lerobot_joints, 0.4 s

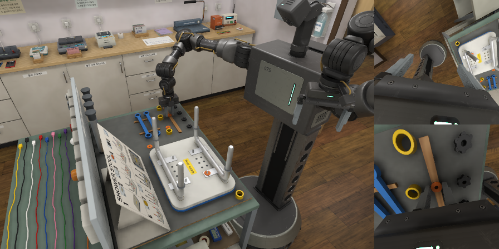R joints 98 76 -123 109 -65 -6 40, 374 -522 30, 0 0 -100, -99 15 0, 28. L joints 160 45 -107 136 -79 58 -141, 302 280 437, 0 0 -100, 64 -76 0, 110. Torso joints 731. Base. Camera 937 553 876, -43 -67 -61, -84 54 -1
{"right_j1.pos": 97.7, "right_j2.pos": 76.1, "right_j3.pos": -123.0, "right_j4.pos": 109.0, "right_j5.pos": -65.2, "right_j6.pos": -6.2, "right_j7.pos": 39.8, "right_grip.pos": 26, "left_j1.pos": 159.9, "left_j2.pos": 44.8, "left_j3.pos": -107.2, "left_j4.pos": 135.7, "left_j5.pos": -78.6, "left_j6.pos": 57.8, "left_j7.pos": -140.6, "left_grip.pos": 100, "t1.pos": 731.1, "forward.pos": 0.0, "left.pos": 0.0, "turn_left.pos": 0.0}

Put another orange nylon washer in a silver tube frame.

{"right_j1.pos": 98.5, "right_j2.pos": 76.3, "right_j3.pos": -122.6, "right_j4.pos": 109.4, "right_j5.pos": -66.3, "right_j6.pos": -5.9, "right_j7.pos": 40.1, "right_grip.pos": 1, "left_j1.pos": 159.9, "left_j2.pos": 44.8, "left_j3.pos": -107.2, "left_j4.pos": 135.7, "left_j5.pos": -78.6, "left_j6.pos": 57.8, "left_j7.pos": -140.6, "left_grip.pos": 100, "t1.pos": 731.2, "forward.pos": -0.1, "left.pos": 0.0, "turn_left.pos": 0.0}
